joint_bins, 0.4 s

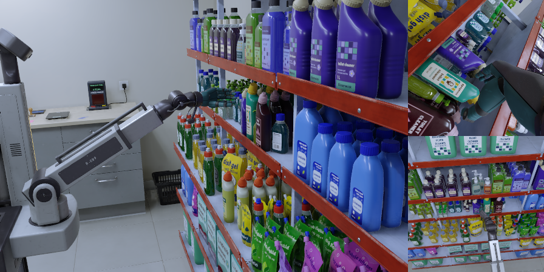R joints -3 118 134 12 -32 -98, 817 40 498, 89 -46 -7, 46 89 0, 82, tips 15 -1 122, 21 96 121, 4 96 123, -13 97 119, -28 95 102. Torso joints 513. Base. Camera 328 -1575 832, 21 94 -27, 97 -23 -4

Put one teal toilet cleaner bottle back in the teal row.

128 136 103 125 121 131 250 128 125 128 128 130 127 128 130 128 129 131 128 128 129 127 128 128 128 128
